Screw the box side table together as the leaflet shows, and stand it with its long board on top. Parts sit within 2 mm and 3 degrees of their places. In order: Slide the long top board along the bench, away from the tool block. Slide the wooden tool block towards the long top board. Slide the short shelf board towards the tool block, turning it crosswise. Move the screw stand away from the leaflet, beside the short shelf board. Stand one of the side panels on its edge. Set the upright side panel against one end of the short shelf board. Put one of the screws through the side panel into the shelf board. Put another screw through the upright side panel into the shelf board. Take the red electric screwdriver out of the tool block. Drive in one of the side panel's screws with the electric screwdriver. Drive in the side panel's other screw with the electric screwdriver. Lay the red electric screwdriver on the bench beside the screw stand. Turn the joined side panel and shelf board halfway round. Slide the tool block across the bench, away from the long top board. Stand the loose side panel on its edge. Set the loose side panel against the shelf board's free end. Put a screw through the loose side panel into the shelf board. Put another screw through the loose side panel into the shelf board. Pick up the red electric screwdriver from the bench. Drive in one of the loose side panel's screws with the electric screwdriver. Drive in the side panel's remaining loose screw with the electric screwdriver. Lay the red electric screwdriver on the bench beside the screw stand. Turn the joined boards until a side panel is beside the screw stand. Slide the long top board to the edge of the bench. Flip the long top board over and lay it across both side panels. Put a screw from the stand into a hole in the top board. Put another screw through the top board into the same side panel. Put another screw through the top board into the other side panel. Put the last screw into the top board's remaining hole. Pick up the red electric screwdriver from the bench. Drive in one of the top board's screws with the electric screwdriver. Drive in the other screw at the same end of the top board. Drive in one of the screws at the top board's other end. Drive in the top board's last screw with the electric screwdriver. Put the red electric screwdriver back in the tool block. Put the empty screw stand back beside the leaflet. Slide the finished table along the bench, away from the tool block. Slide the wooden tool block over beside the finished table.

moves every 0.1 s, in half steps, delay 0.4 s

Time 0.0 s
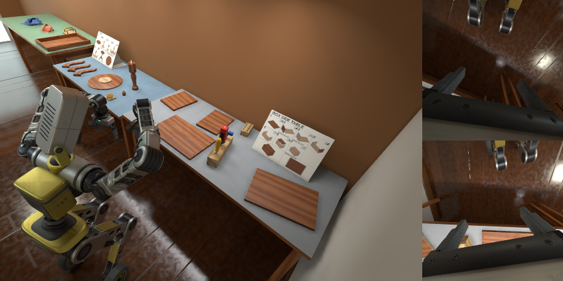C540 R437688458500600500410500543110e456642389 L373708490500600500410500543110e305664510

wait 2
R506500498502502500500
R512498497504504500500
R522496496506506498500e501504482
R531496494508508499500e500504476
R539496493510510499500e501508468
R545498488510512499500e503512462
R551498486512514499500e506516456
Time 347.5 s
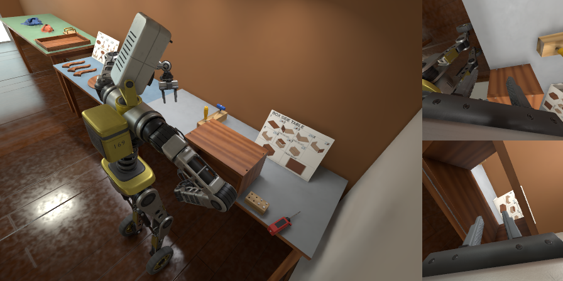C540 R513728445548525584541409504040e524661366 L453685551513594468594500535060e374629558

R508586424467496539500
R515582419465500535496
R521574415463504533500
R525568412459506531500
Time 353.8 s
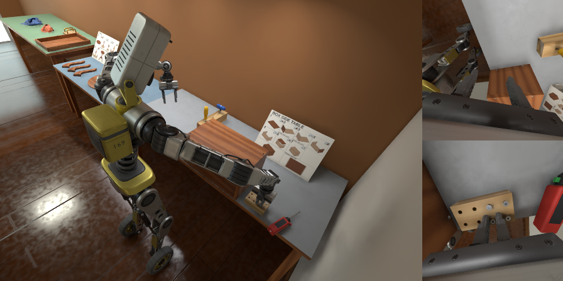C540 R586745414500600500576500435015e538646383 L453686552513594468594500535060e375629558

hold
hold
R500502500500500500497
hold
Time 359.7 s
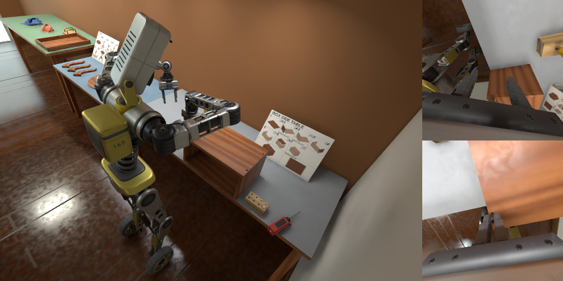C540 R488699502500600500575500434023e531626446 L453686552512594468594500535060e375629558

hold
R500488500
R502476496
R518466481
R537462463
R559472443502498502500
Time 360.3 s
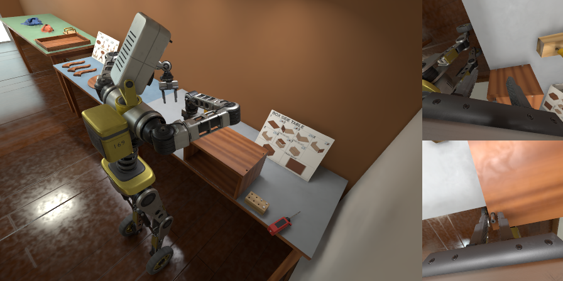C540 R488698502500600500575500434022e531626446 L453686552512594468594500535060e375629558

R572486430
R578492424
R578492424e525496392
R578492424e515496395
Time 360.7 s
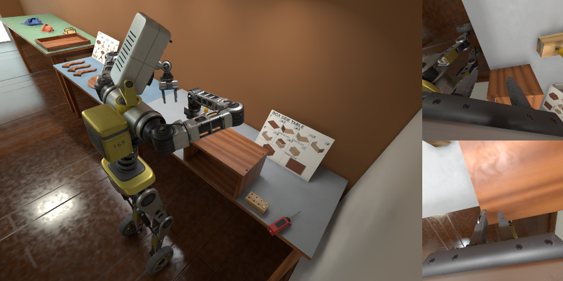C540 R496691495499600501575501434022e536622436 L453686552513594468594500535060e375629558

R580492426
R582494426498500500500
R582494426
R582494428496500500500
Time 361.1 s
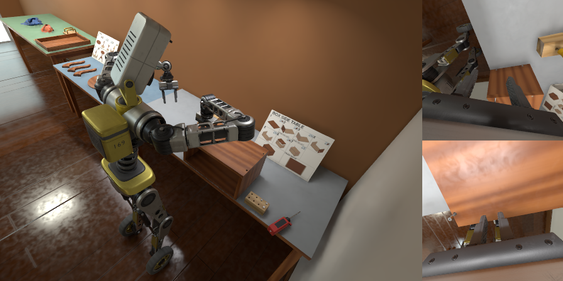C540 R512689478499600501576502434022e542622412 L453686552513594467594500535060e375629558

R584496429
R584500431498502498500
R586502431498502496500
R586504431496502496500e480508448
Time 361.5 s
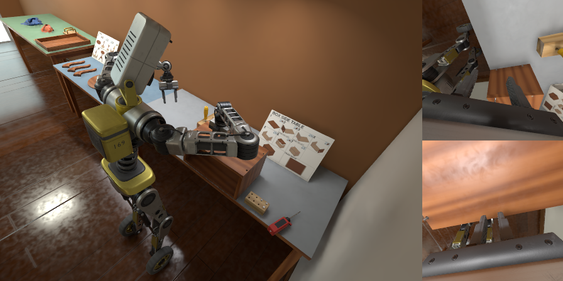C540 R530688462498600500576501435022e541625391 L453686552513594468594500535060e375629558

R588508433e481508456
R588516435496500496500e485510467
R587524437496502496500e488510475
R585534441496502496500
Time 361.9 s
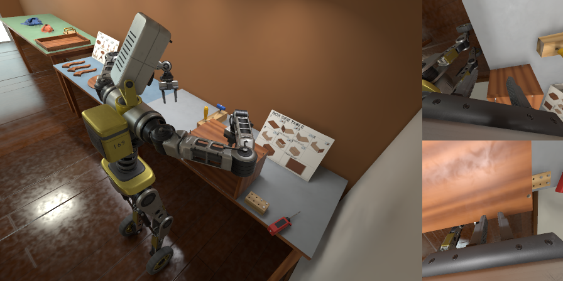C540 R548688447500600499575499434022e536628377 L453686552513594468594500535060e375629558

R583544445
R578556450498500496500
R572568458
R561582465500500498500
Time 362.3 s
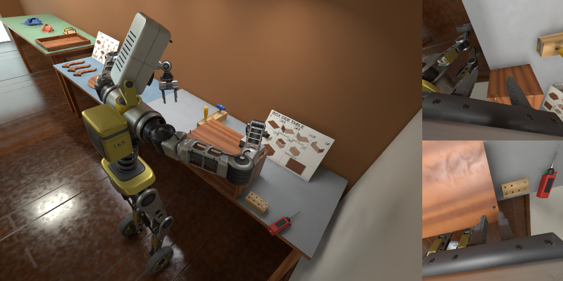C540 R567693433502600496574496433022e533630371 L453686552513594468594500535060e375629558

R552590472502498500500
R542598481504498500500
R531604486504498502500e517524543
R523606492506498502500
